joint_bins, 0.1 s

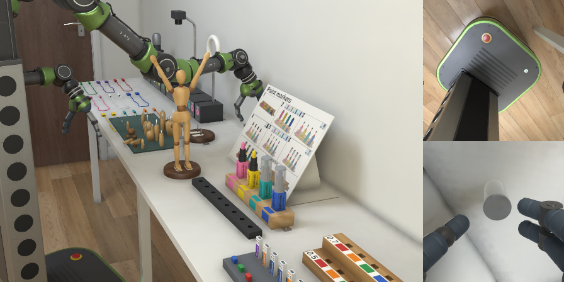R joints 0 42 52 -22 -63 -141, 752 -260 101, -4 3 -100, -82 57 5, 45, tips 0 -31 146, 12 30 147, -12 30 146. L joints -2 -43 132 34 -67 119, 236 160 31, 0 0 -100, 57 -82 0, 126, tips 0 75 145, 12 -74 147, -12 -74 147. Torso joints 617. Base. Camera -569 -1673 697, 59 73 -34, 78 -62 1

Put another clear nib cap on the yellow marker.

128 127 128 128 129 128 90 128 128 128 128 128 128 128 128 128 128 128 128 128 128 128 255 128 128 128 128 128 128 128 128 128 128 128 128 128
